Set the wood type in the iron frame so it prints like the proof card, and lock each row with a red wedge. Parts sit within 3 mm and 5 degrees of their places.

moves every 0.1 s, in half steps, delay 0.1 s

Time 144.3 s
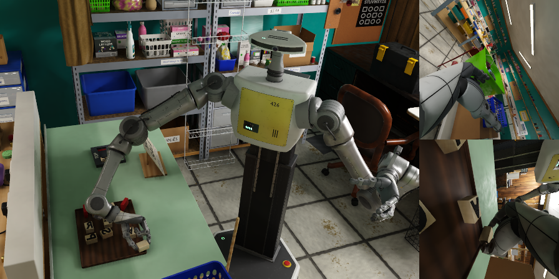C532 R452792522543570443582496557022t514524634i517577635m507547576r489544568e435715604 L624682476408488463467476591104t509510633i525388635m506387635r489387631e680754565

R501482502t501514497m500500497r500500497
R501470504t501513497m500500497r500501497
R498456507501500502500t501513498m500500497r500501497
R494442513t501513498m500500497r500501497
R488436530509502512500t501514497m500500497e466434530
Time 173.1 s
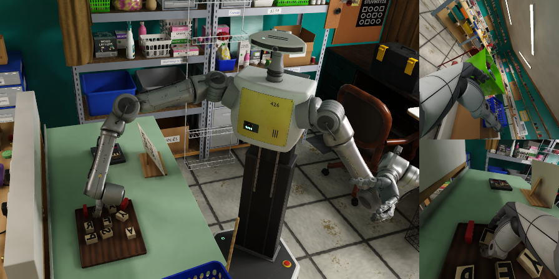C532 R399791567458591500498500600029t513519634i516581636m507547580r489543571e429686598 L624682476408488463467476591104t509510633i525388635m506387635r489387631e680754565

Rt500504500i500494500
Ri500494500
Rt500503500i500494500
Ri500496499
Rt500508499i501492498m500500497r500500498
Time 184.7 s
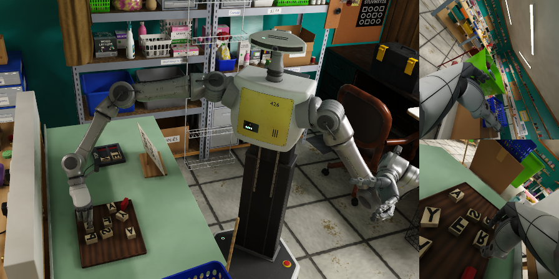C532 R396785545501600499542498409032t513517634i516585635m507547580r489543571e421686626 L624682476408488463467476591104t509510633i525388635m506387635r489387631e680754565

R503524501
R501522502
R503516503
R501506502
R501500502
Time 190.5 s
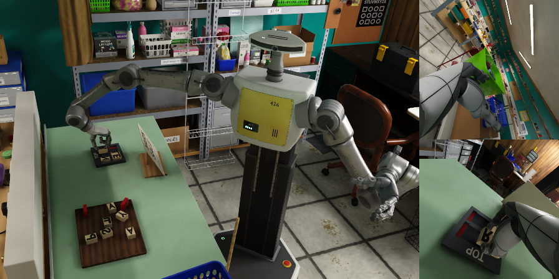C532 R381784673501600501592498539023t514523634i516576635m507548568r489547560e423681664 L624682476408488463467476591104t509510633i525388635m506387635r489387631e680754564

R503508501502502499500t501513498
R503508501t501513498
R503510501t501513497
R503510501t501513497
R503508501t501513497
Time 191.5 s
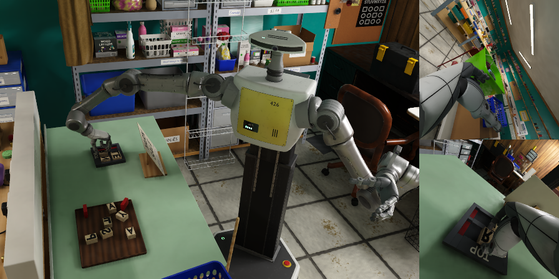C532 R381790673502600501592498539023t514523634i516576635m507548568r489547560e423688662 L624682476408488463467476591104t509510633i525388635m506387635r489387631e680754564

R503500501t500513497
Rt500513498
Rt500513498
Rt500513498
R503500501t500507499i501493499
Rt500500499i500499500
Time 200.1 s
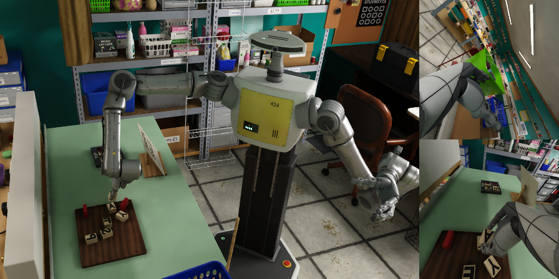C532 R412773579462592492502510599023t514522634i516575636m507548568r489547560e423667615 L624682476408488463467476591104t509510633i525388635m506387635r489387631e680754564

R442496613495534498500t501514497
R443498617496534500500t500514497
R446500618498534501500t500514498
R448502618498534501500t500514498
R452502618500534500500t500514498
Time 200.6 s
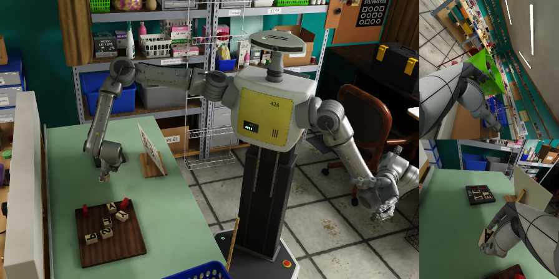C532 R399773606461592499529513595023t514522634i516575636m507548568r489547560e421664635 L624682476408488463467476591104t509510633i525388635m506387635r489387631e680754564

R455502619500534500500t500514497
R457504619500534500500t500514497
R459506620503536501500t500514497
R462506621504538500500t500514497e506500538
R466508620506538500500t500514497
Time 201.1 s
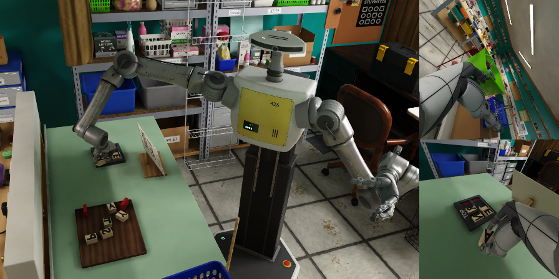C532 R386775640463592514560512579023t514522634i516575636m507548568r489547560e422663655 L624682476408488463467476591104t509510633i525388635m506387635r489387631e680754564

R468512619507538497500t500514497
R471514617509538497500t500514497
R474516612509540497500t500514497
R481518597509538497500t500514497
R486522582509534495500t500514497
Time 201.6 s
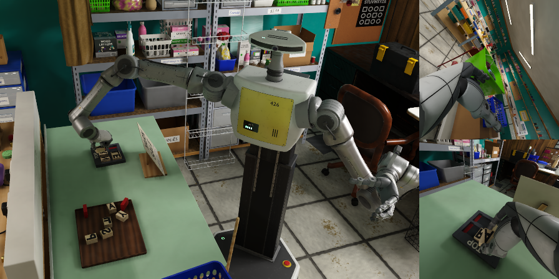C532 R379779670475591532584504554023t514522634i516575636m507549568r489547560e422671659 L624682476408488463467476591104t509510633i525388635m506387635r489387631e680754565

R493520560507526495500t500514497
R498520539504518499500t500514497
R499514522502512499500t500514497
R500506511t500514498
R501502502500502500500t500514498
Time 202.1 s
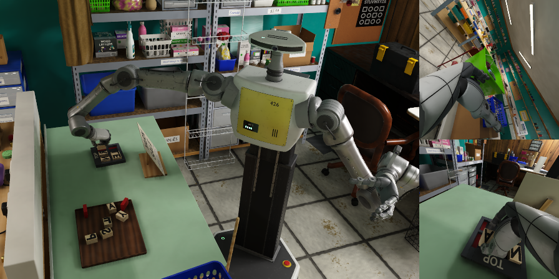C532 R378784680483591539592500540023t514522634i516575636m507549568r489547560e422680658 L624682476408488463467476591104t509510633i525388635m506387635r489387631e680754564

Rt500514497
R503498501t500514497
Rt500514497
Rt500514497
Rt499514497
Rt499514497
R506496498t499514497
Rt499514497
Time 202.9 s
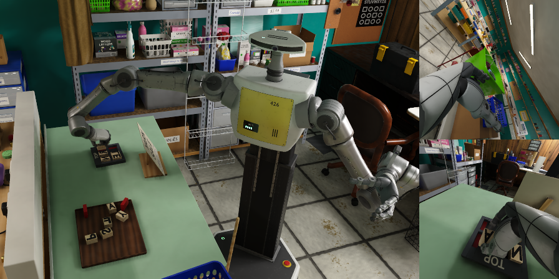C532 R378784680483591539592500540023t514522634i516575636m507549568r489547560e422681658 L624682476408488463467476591104t509510633i525388635m506387635r489387631e680754564

R504496500t499514497
Rt499514497
Rt499514497
Rt499514497
R504502500t499514497
R504506500500502500500t499514497
R504508500t499514497
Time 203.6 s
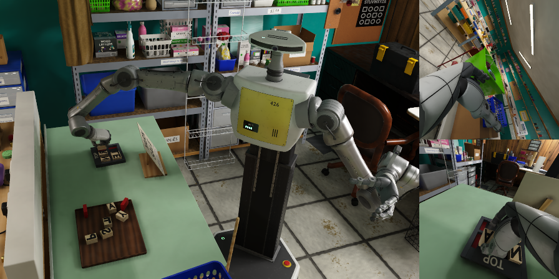C532 R378784680483591539592500540023t514522634i516575636m507549568r489547560e422681658 L624682476408488463467476591104t509510633i525388635m506387635r489387631e680754564

R504506500t499514497
R505504496t499514497
R506504493t499514497
R505502492t499514497
R507500489t499514497
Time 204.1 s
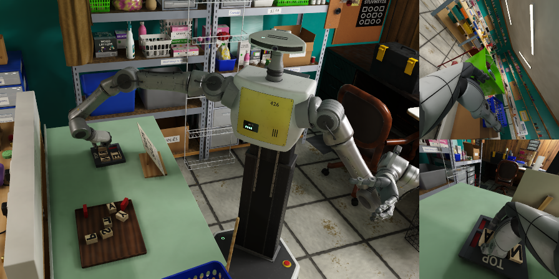C532 R379786679484591539592499539023t514522634i516575636m507549568r489547560e422682657 L624682476408488463467476591104t509510633i525388635m506387635r489387631e680754564

R507498489t499514497
R507500489t499514497
R507500491t499514497
R507500491t499514497
R507500491t499514497
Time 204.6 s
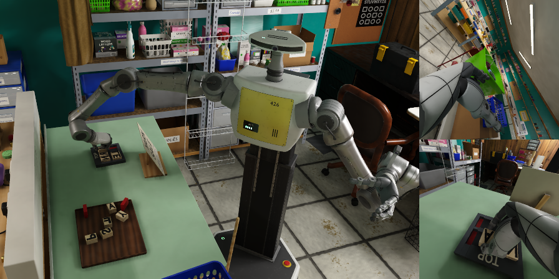C532 R380787676484591539592500539023t514522634i516575636m507549568r489547560e422682656 L624682476408488463467476591104t509510633i525388635m506387635r489387631e680754565

R507500491t499514497
R506502493t499514497
R503504497t498514497
R502508499t498514497
R503508501t498514497
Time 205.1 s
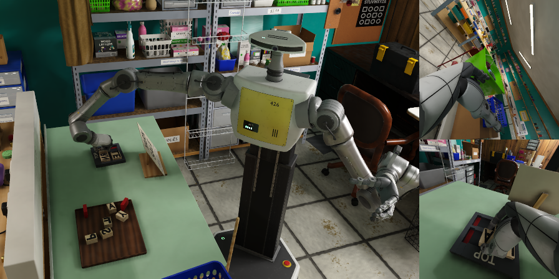C532 R381788674484591539592500539023t514522634i516575636m507549568r489547560e421683655 L624682476408488463467476591104t509510633i525388635m506387635r489387631e680754565

R503510501t498514497
R503508501t498514497
R503504501t498514497
Rt498514497
Rt498514497
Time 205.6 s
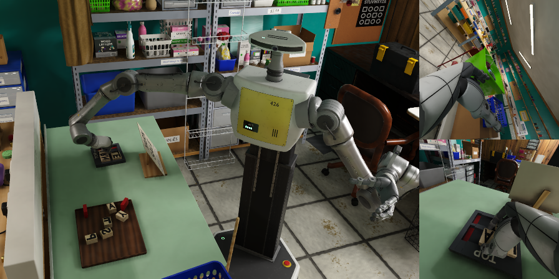C532 R381790674484591539592500539023t514522634i516575636m507549568r489547560e421685655 L624682476408488463467476591104t509510633i525388635m506387635r489387631e680754565

Rt498514497
Rt499510498i502490498
R503500501t500504500i501497500
Rt500499500i500501500
hold
Rt500499500i500501500
R502494499t500499500i500501500
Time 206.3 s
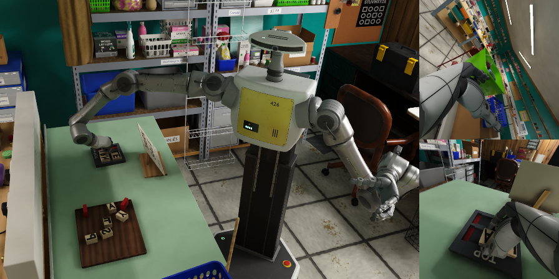C532 R381790674484591539592500539026t514521634i516577636m507549568r489547560e422685655 L624682476408488463467476591104t509510633i525388635m506387635r489387631e680754565

R502488499t500497500i500503500
R503478501t499494500i500508500m500499504r500498503
R504466499t499495500i500507500m500499506r500497507
R507454485496506501500t500498500m500500506r500497507
R515448465489512504500t500501500i500501500m500500507r500498507
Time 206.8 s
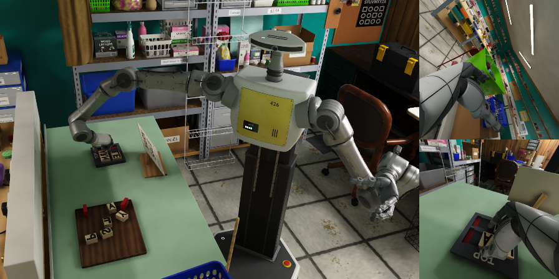C532 R381784673484591538592500538034t513515634i516585636m507548573r489544566e422679657 L624682476408488463467476591104t509510633i525388635m506387635r489387631e680754564

R522452445478522510500m500500506
R528462427470528516500m500499505r500500503
R532472415461532521500
R537480409458532524500r500500501
R539486404456532525500r500500501
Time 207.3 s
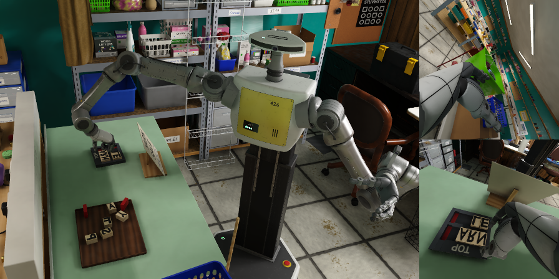C532 R388776653476595518597522513033t513517634i516585636m507547580r489543571e426664668 L624682476408488463467476591104t509510633i525388635m506387635r489387631e680754564

R539490400458534524500
R538494396460536519500
R539496392461536515500
R542500388465538509500
R541500387468538501500
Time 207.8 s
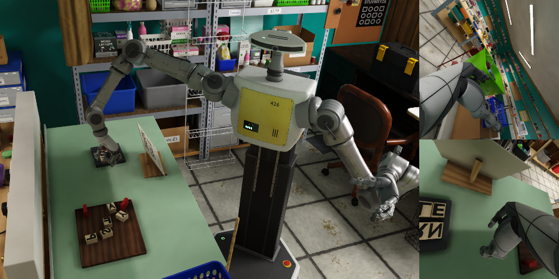C532 R396775628463593498591536478033t513517634i516585636m507547580r489543571e429658674 L624682476408488463467476591104t509510633i525388635m506387635r489387631e680754564

R538502385471540492500
R535504387473540485500e484520470
R535508389475542477500e482526464
R533510389476542475500e482534464
R532514398480542475500e484540468
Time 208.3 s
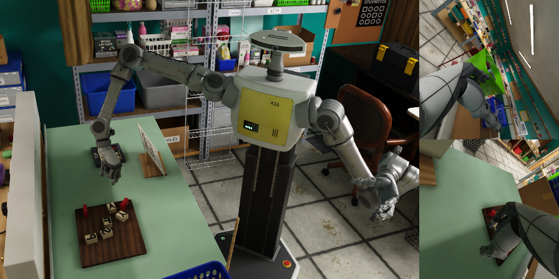C532 R405776598472595489579517440033t513517634i516585636m507547580r489543571e426661669 L624682476408488463467476591104t509510633i525388635m506387635r489387631e680753565

R531516405482540479500e486538469
R527518417486538486500e489538476
R522520434491536493500e493538486
R516520456494528496500e495534493
R512518476496520500500e498528501
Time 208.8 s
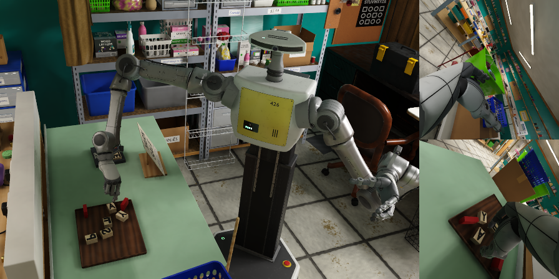C532 R412781576481597486554498416033t513517634i516585636m507547580r489543571e423672662 L624682476408488463467476591104t509510633i525388635m506387635r489387631e680754564

R507512489
R503506497498506501500
hold
hold
hold
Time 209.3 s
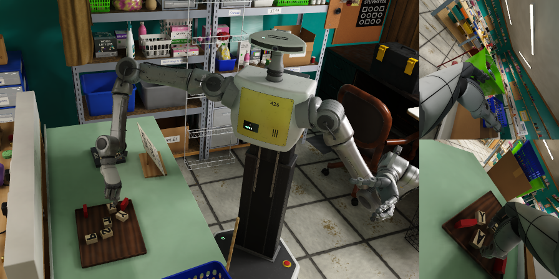C532 R412783574480597486549497413033t513517634i516585636m507547580r489543571e423674662 L624682476408488463467476591104t509510633i525388635m506387635r489387631e680754564

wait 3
R501500504
hold
hold
R501498502
hold
hold
R501504502
R501512502
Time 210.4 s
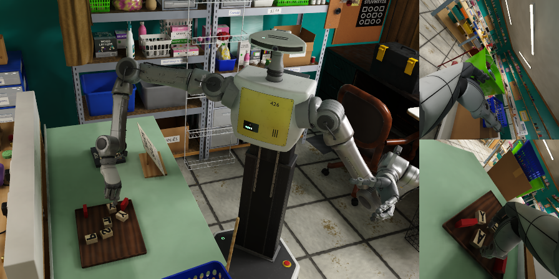C532 R412783575480597486549497413033t513517634i516585636m507547580r489543571e423674663 L624682476408488463467476591104t509510633i525388635m506387635r489387631e680754564

R502520499
R502524499501500502500
R503526501
R501522502
R501514502500500500500
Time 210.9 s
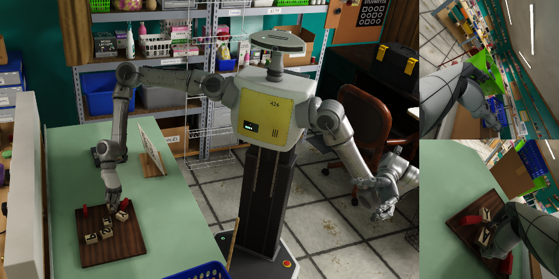C532 R412789575480597486549498413033t513517634i516585636m507547580r489543571e423679662 L624682476408488463467476591104t509510633i525388635m506387635r489387631e680754564

R503508501
hold
hold
hold
R501498502t501503500i500496500
Rt501504500i500494500
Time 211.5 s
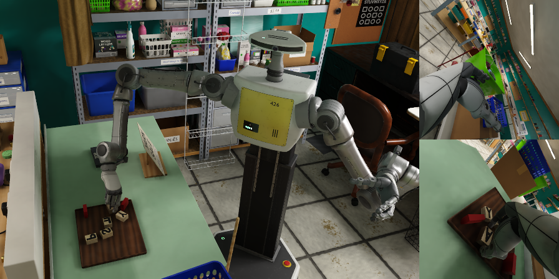C532 R412791575480597486549498413033t513517634i516585636m507547580r489543571e423681662 L624682476408488463467476591104t509510633i525388635m506387635r489387631e680754564

hold
Rt501503500i500494499
Rt501503500i500493499
Rt501503500i500494500
Rt500501500i500499500
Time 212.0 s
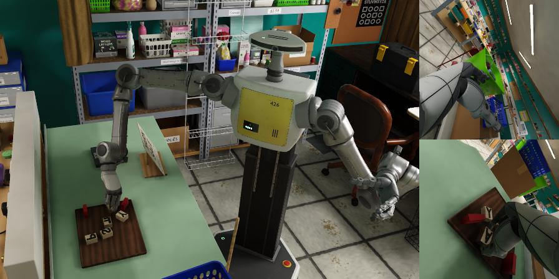C532 R412791575480597486549498413025t514521634i516576635m507547580r489543571e423681662 L624682476408488463467476591104t509510633i525388635m506387635r489387631e680754564

Rt501507499i501495499m500500499r500500498
Rt501512498i502490497m500500496r500500497
Rt501513497i502488497r500500497
R501496502t501514498i501487498m500500496r500500497
R501490502t501513498m500500497r500500497
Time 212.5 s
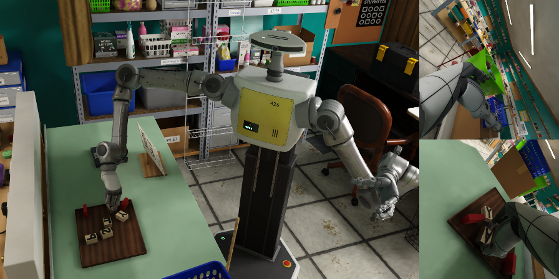C532 R412791575480597486549498413022t514522634i517576635m507547576r489543568e423681662 L624682476408488463467476591104t509510633i525388635m506387635r489387631e680754564

R503480501t501513498i501487497m500500497r500500497
R503470501t501513498m500500497r500500497
R502456506500498500500t501513498m500500497r500501497
R498442518500496500500t501513497i501488497m500500497r500501497
R493440543500488500500t501514497m500500497r500501497
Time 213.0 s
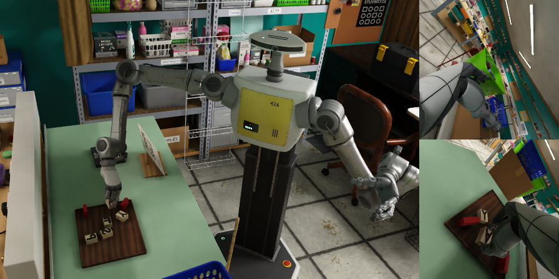C532 R412782576480597486550498414023t514522634i517575635m507547571r489544563e423673663 L624682476408488463467476591104t509510633i525388635m506387635r489387631e680754565

R487448575500472500500t501514497m500501497r500501498
R481460603501462502500t501513498
R477472622503456501500t501513498m500502499r500502499
R475484629503456501500t501513498
R476490631504456500500t501513497
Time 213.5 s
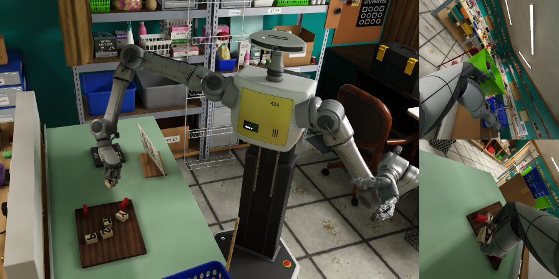C532 R407773601483597480575500434023t514522634i516575635m507549568r489547561e428661673 L624682476408488463467476591104t509510633i525388635m506387635r489387631e680754565

R475494629505456502500t501513497
R475498629507456502500t501513497
R474502631507456502500t501513498
R475504633506456500500t501513498
R476504631506456500500t501513498
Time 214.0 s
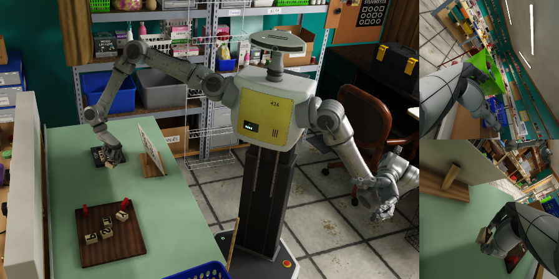C532 R401772631488597479593503463024t514522634i516575635m507549568r489547560e430658677 L624682476408488463467476591104t509510633i525388635m506387635r489387631e680754564

R475508629506456498500t501513498
R475512629504454499500t501513498
R477514626503452497500t501513498
R477516622502452495500t501513497
R477520615500454496500t501513497e486550484
